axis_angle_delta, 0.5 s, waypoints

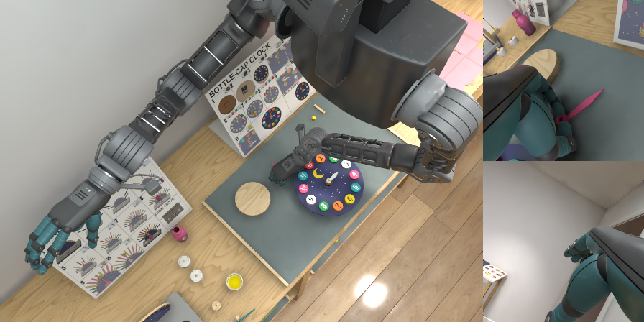R 747 -83 649, 72 16 -67, 67 6 74, 96, tips 15 -12 123, 21 106 124, 4 106 125, -13 107 122. L 168 -77 5, 0 0 -100, -96 28 0, 3, tips 19 -33 106, 18 -59 108, 7 -43 72, -10 -40 64. Base. Camera 602 313 1439, -24 -34 -91, -71 70 -8

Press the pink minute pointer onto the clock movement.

right position: 0.0 0.0 0.0; thumb: 0.0 0.0 0.0; index: 0.0 0.0 0.0; ring: 0.0 0.0 0.0
left position: -0.2 0.5 3.1; rotation: 0.18 0.02 0.98 0.5; gripper: 0.0; thumb: 0.0 -1.0 -0.4; index: 0.2 1.2 -0.6; middle: 0.0 0.0 -0.6; ring: 0.0 0.0 -0.4
